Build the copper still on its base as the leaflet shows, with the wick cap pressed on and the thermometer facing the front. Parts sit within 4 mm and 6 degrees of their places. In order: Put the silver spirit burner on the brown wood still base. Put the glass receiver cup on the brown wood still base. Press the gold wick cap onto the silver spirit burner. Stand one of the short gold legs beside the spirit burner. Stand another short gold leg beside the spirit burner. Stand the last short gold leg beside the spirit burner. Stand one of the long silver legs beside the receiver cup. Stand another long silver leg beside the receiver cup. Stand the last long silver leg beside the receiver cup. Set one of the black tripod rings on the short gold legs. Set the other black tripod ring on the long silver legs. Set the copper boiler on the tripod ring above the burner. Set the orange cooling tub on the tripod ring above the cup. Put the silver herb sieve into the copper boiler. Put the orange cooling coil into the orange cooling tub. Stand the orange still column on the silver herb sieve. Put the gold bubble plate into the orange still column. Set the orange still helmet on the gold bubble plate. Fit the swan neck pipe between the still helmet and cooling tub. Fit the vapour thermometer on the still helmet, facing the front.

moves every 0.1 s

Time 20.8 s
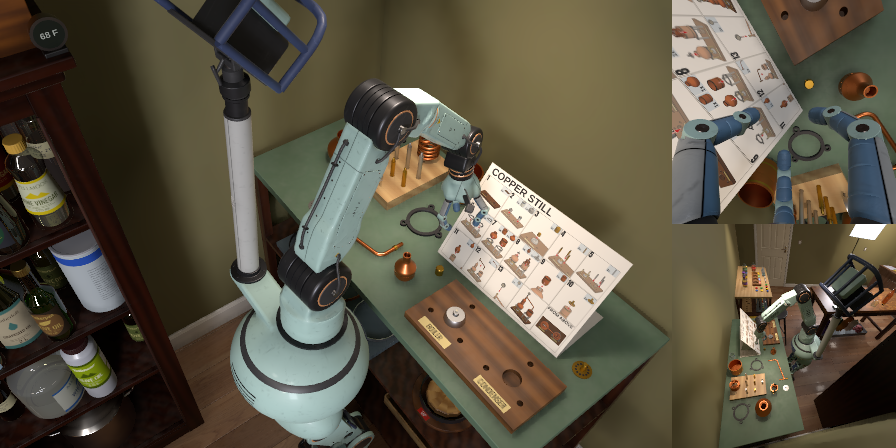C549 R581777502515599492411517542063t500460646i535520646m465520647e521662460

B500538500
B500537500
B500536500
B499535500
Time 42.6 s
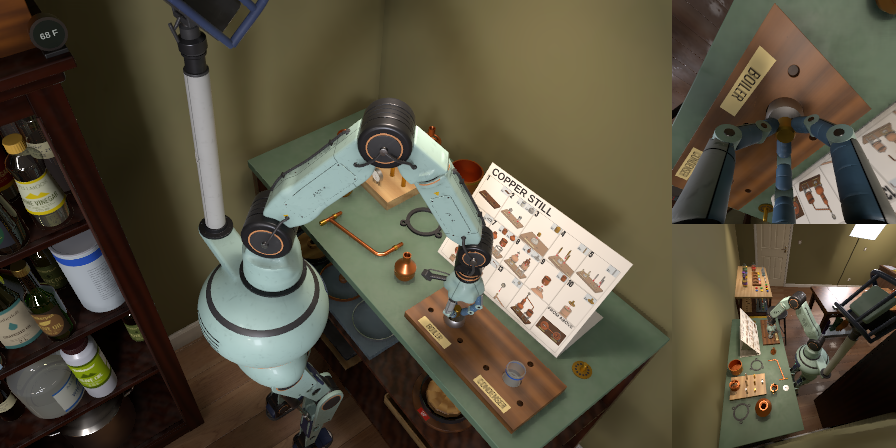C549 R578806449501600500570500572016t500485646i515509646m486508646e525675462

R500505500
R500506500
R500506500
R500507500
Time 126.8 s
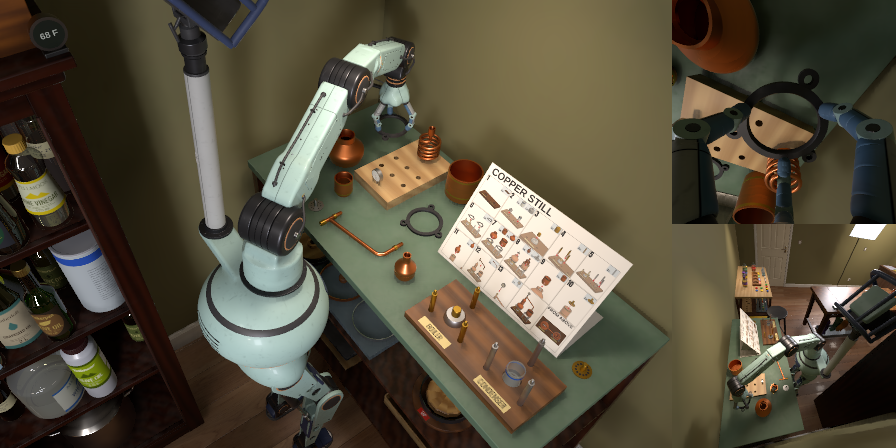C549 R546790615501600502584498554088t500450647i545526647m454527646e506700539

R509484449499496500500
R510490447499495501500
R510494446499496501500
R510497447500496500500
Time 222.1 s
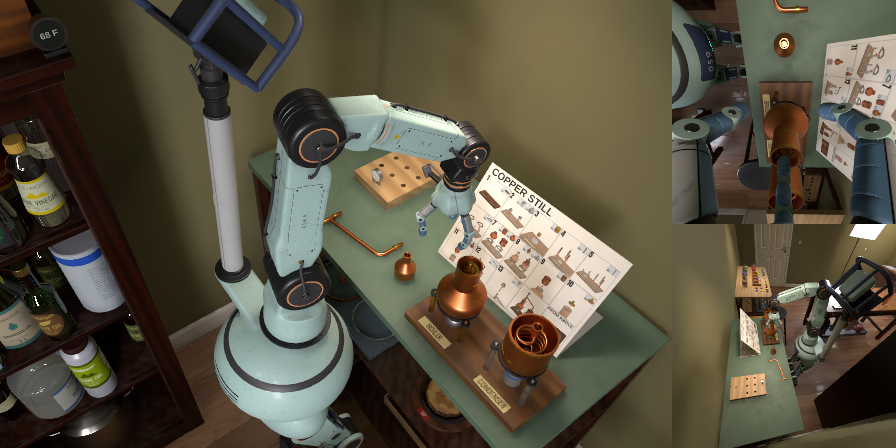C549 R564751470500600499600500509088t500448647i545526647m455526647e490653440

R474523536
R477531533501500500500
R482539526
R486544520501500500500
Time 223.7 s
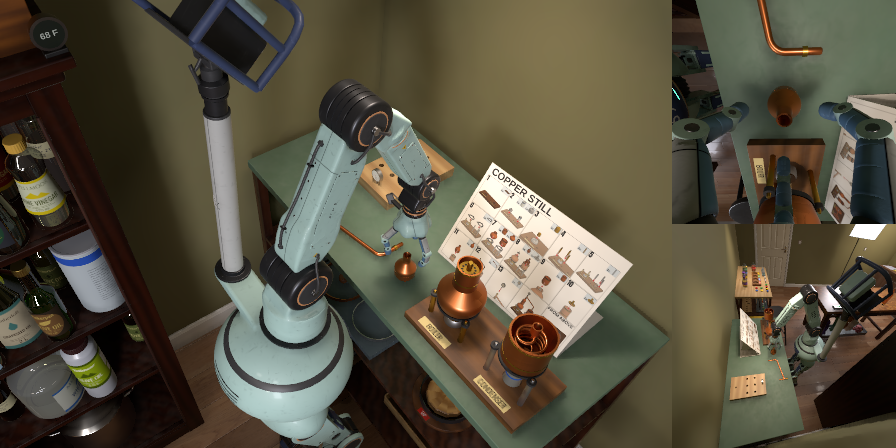C549 R550795489501600500600499509087t500448647i545526647m455526647e510661457

R500528500t500505500i496498500m504498500
R501535501t500505500i496497500m504498500
R500536501t500505500i496497500m504498500
R500531500t500505500i496497500m504498500
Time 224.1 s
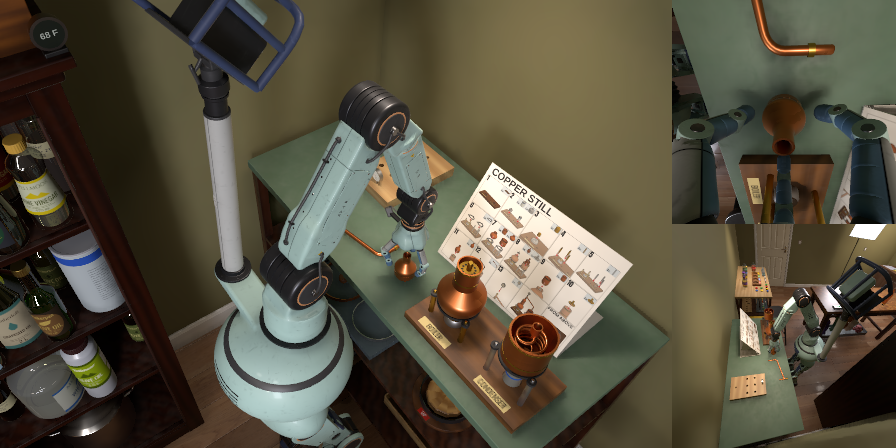C549 R550809489500600500600500509075t500455647i540523647m460523647e520668466

R500523500t500505500i495498500m504498500
R500513500t500505500i495498500m504497500
Rt500506500i495498500m505497500
Rt500506500i495497500m505497500
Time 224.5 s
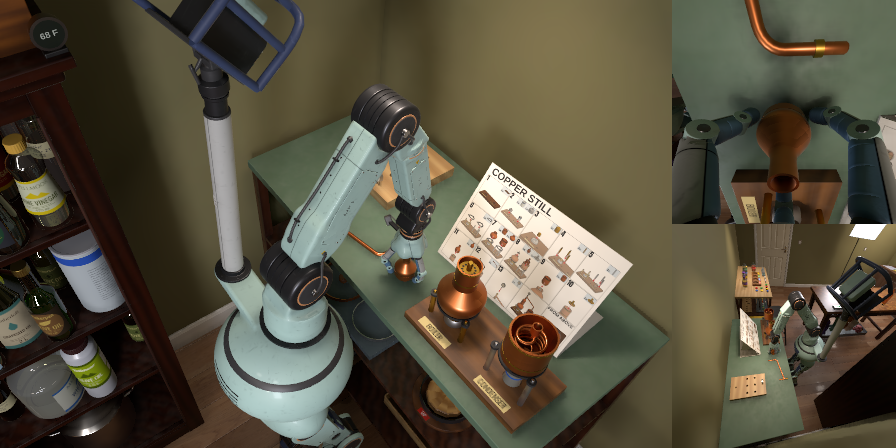C549 R550815489501600500600499509065t500461647i535521647m464521647e525672469

Rt500506500i495497500m505498500
Rt500506500i495497500m505497500
Rt500500499i499499500m505497500
Rm502499500
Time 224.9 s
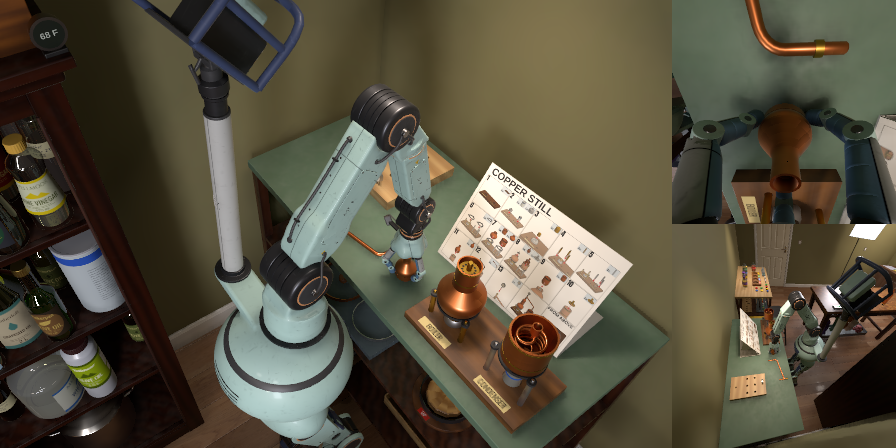C549 R550815489501600500600499509055t500465647i531519647m469518647e525672469

Rt500508498i492495498m507496498
Rt500515496i484491494m514492495
Rt500519494i478487491m520489492
hold
Rt500516495i480487492
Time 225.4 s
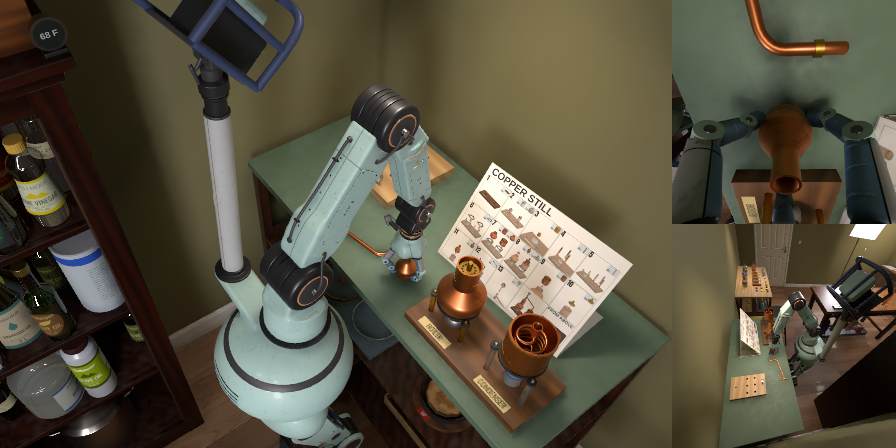C549 R550815489501600500600499509051t500468646i530518646m471517646e525672469

R500498500
R500491500
R500483500
R499473499
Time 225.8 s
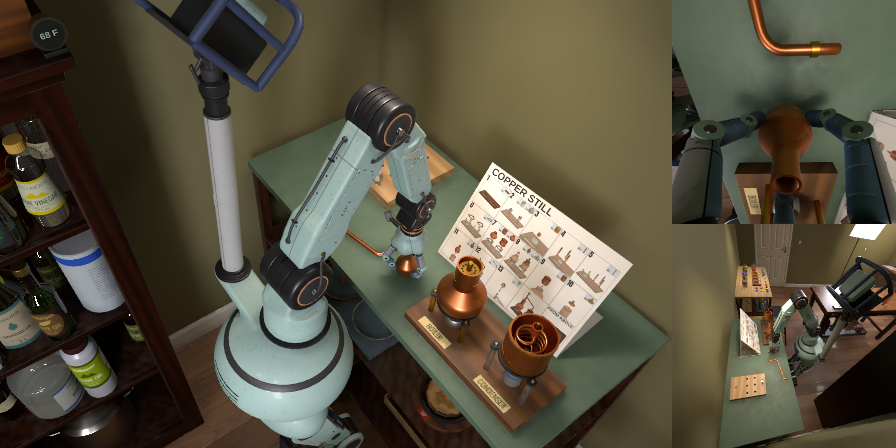C549 R550812489501600500600499509051t500468646i530518646m471517646e522669467

R500464500
R500455500
R500449500
R500445500
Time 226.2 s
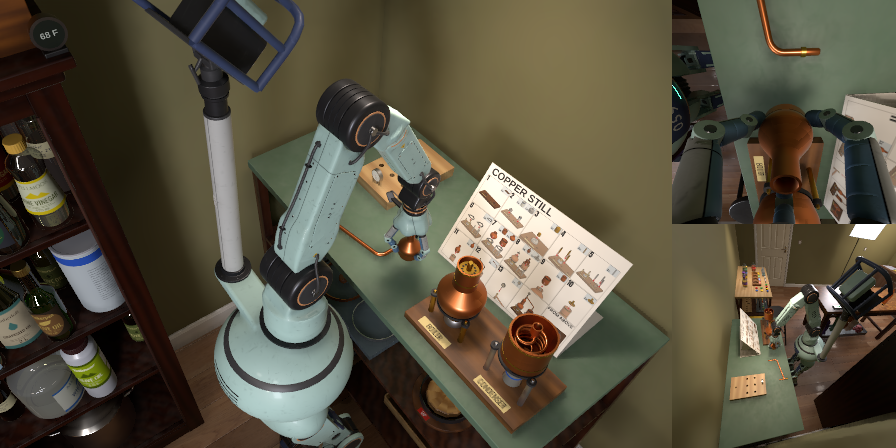C549 R550790489501600500600499509051t500468646i530518646m471517646e509660456

R500445499
R502445498
R504446495
R507447491
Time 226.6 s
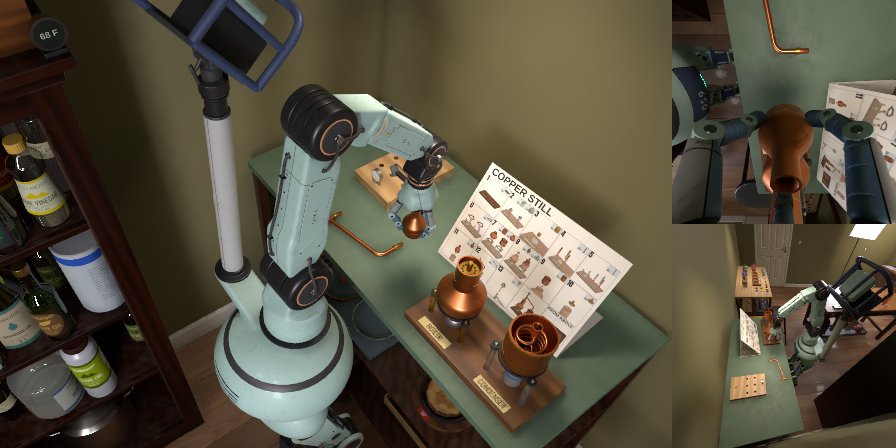C549 R551766487501600500600499509051t500468646i530518646m471517646e495654444

R510449487
R515454480
R520460473
R526471465
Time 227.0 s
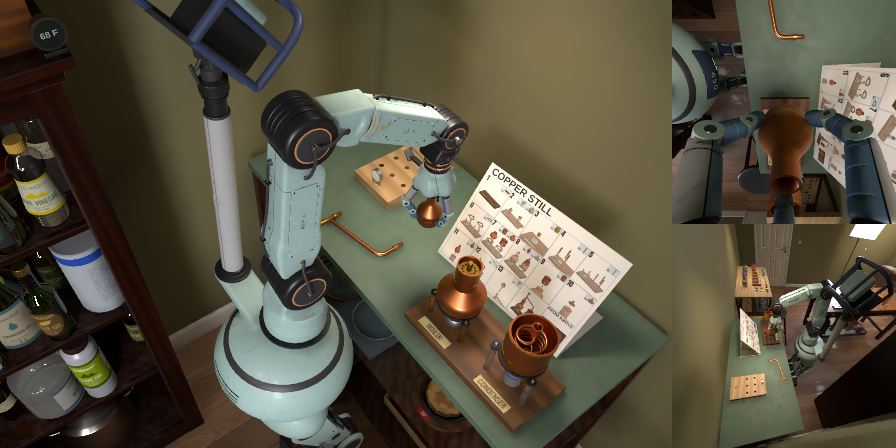C549 R557748479501600500600499509051t500468646i530518646m471517646e487653438

R530482459i480486492
R532493456
R532500457
R530505460
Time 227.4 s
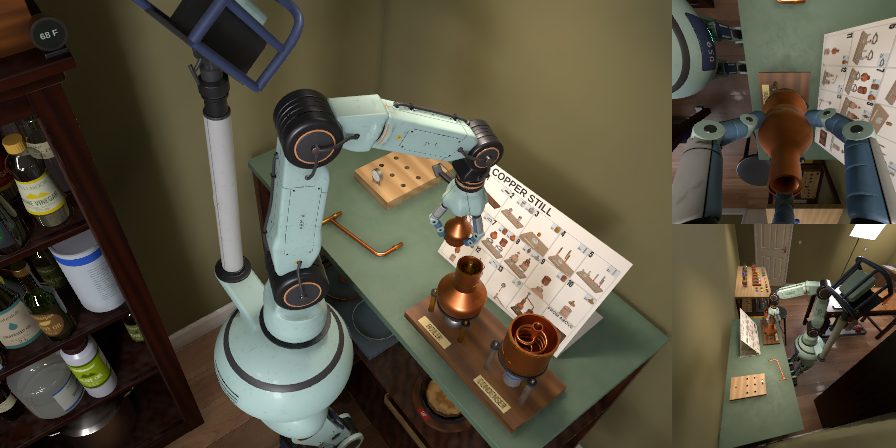C549 R572744459501600500600499509051t500468646i530518647m471517646e490653439

R526509465
R518513474
R511515484
R506511493
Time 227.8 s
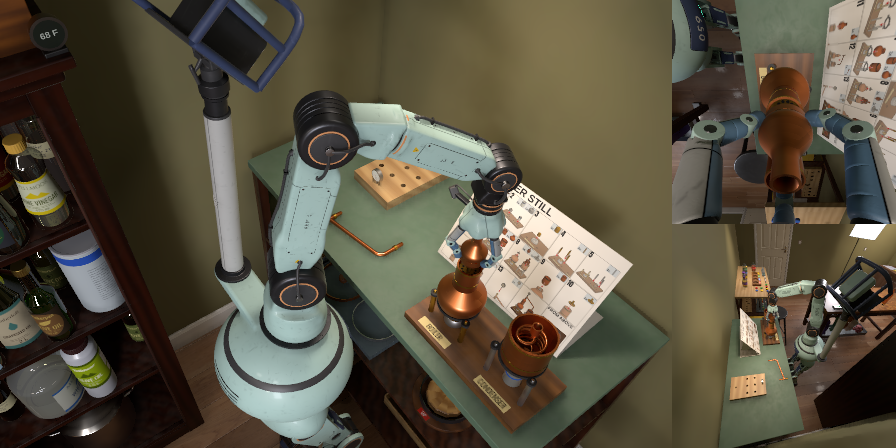C549 R579749449501600500600499509051t500468646i530518647m471517646e497654439

R502504498
hold
hold
hold
R499501500
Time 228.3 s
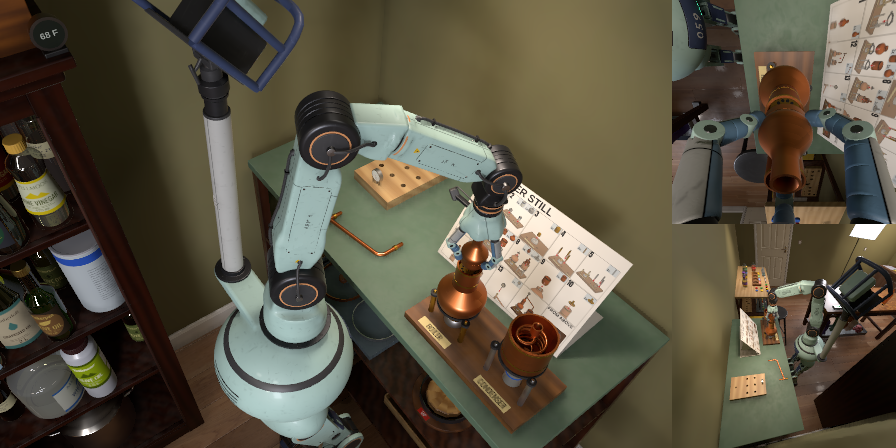C549 R579749449501600499600499509051t500468646i530518647m471517646e498655440

R498503500500500501500
R499505500
R500505500
R500505500
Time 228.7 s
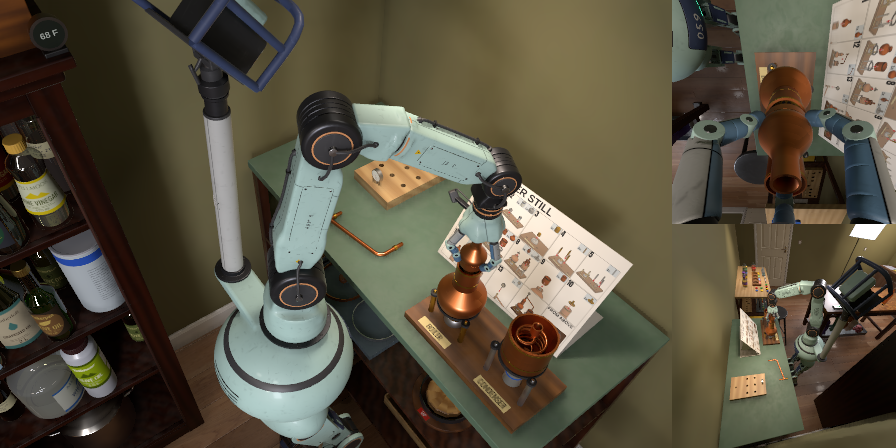C549 R578751449500600499600500509051t500468646i530518647m471517646e499655440

R499505500
R500505500
R500505500
R500505500
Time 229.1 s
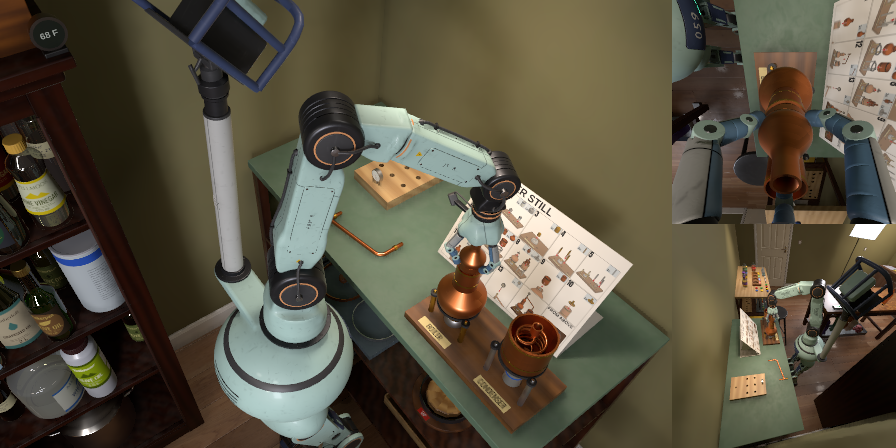C549 R578754449500600499600500509051t500468646i530518647m471517646e499655440

R500505501
R500505500
R500503500
R500501500
